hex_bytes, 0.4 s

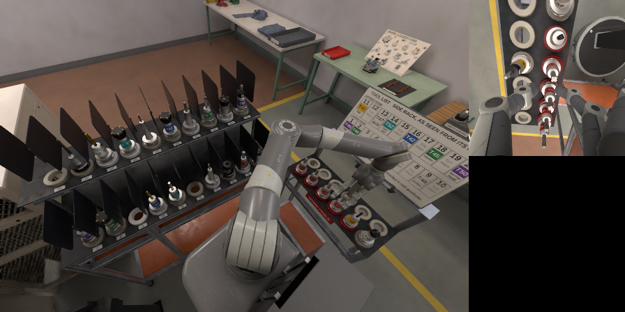R 568 805 424, 0 100 0, -84 0 -53, 29, tips 0 -27 176, 30 124 157, 0 25 178, -30 125 157. Base. Head -40 52. Camera 1842, 0 79 62, 100 0 0

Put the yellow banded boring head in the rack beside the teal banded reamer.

80D67E7AB7F9811E47C1D8007CF801800800800800829801800800800800800800800800
